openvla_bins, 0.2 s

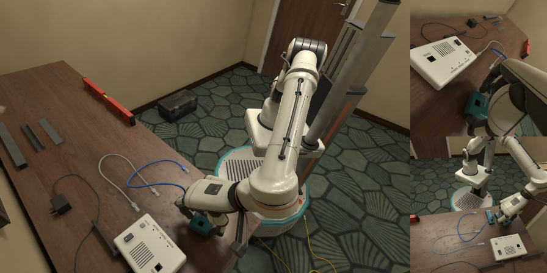R -13 251 604, -7 73 67, -86 -39 33, 38, tips 22 24 172, 23 103 160, 9 63 92, -14 59 82, -31 59 74. Camera 1402, 7 -73 -68

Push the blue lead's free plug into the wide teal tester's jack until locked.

133 125 131 128 128 128 43 128 128 128 128 128 128 128 128 128 128 128 128 128 128 128
